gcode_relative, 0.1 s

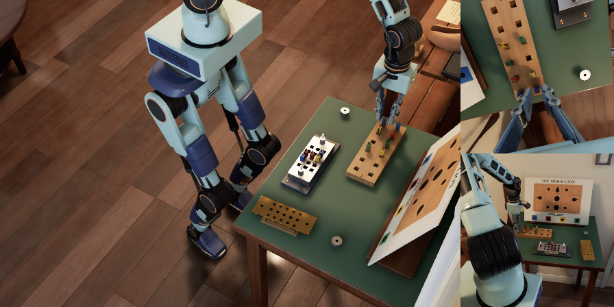R 530 158 46, 1 1 -100, -99 -11 -1, 22. Base. Camera 919 -888 1163, -45 47 -76, 77 63 -6

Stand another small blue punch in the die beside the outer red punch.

G91 G1 X0.0 Y0.0 Z0.0 A0.0 B0.0 C0.0 S0.0
